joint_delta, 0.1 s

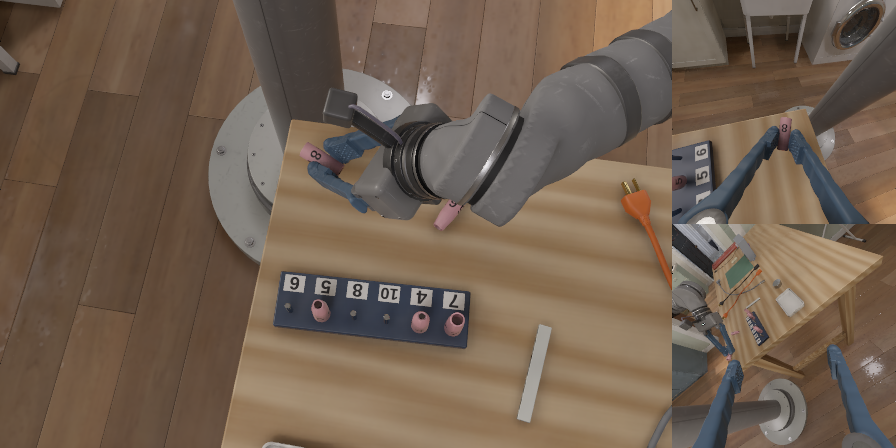R joints 50 64 -39 101 -93 87 -46, 537 -261 224, 18 73 -66, 78 -52 -36, 124. L joints 49 44 -63 114 -110 95 -93, 354 68 59, -36 -53 -77, -82 57 0, 15. Camera 649 101 734, -32 -4 -95, 5 100 -6

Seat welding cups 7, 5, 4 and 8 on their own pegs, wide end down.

R498505501495505503491500 L515495492503487512514495
